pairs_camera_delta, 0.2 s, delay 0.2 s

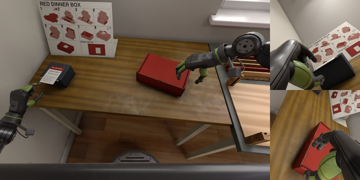R 229 -49 561, 1 55 84, -92 -33 22, 60, tips 15 9 124, 24 84 125, 6 84 125, -10 40 66, -21 39 59. L -458 -2 629, 19 -48 86, -10 86 50, 22, tips 15 -21 125, 15 -72 125, 6 -43 74, -10 -40 66, -21 -39 60. Base. Head 0 57. Camera 1408, 0 -54 -84

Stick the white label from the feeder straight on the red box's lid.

R: position x=+0 y=+0 z=+0 rotation rx=+0.0 ry=-0.1 rz=+0.0 grip=+1 thumb thumb_x=+0 thumb_y=+0 thumb_z=+0 index index_x=+0 index_y=+0 index_z=+0 middle middle_x=+0 middle_y=+0 middle_z=+0 ring ring_x=+0 ring_y=+0 ring_z=+0 little little_x=+0 little_y=+0 little_z=+0 | L: position x=+3 y=-8 z=+6 rotation rx=-0.2 ry=-0.1 rz=+0.0 grip=-4 thumb thumb_x=+0 thumb_y=-6 thumb_z=+0 index index_x=+0 index_y=+4 index_z=+0 middle middle_x=+0 middle_y=+0 middle_z=+1 ring ring_x=+0 ring_y=+1 ring_z=+0 little little_x=+0 little_y=+0 little_z=+0 | base forward=+0 left=+0 turn_left=+0.0
